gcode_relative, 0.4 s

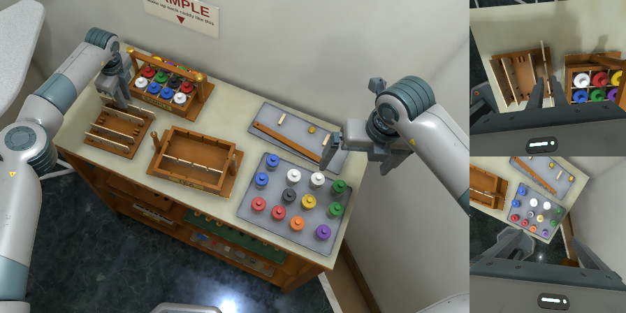R 537 -409 321, 0 0 -100, 0 -100 0, 128. L 827 224 70, 0 0 -100, 96 -27 0, 20. Base. Camera 175 -137 1087, 43 0 -90, 7 -100 3

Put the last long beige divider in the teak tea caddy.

T2 G91 G1 X0.3 Y0.1 Z-16.9
